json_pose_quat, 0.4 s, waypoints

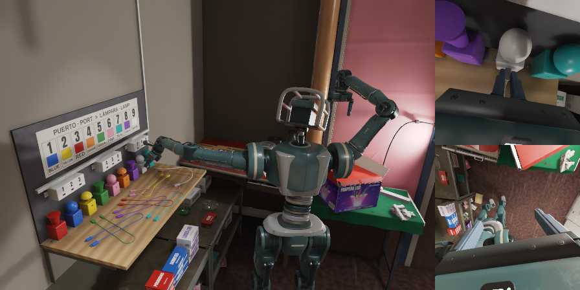R 302 -288 415, 0 0 -100, 0 -100 0, 110. L 417 823 58, 19 56 -81, 94 -33 -1, 12. Base. Camera -1283 421 827, 94 -2 -35, -2 -100 0
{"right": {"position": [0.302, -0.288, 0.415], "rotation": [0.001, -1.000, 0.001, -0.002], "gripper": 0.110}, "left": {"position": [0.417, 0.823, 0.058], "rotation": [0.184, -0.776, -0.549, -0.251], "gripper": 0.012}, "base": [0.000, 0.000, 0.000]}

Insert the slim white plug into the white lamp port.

{"right": {"position": [0.303, -0.286, 0.415], "rotation": [0.000, -1.000, 0.001, -0.001]}, "left": {"position": [0.420, 0.831, 0.054], "rotation": [0.184, -0.775, -0.548, -0.255], "gripper": 0.000}}
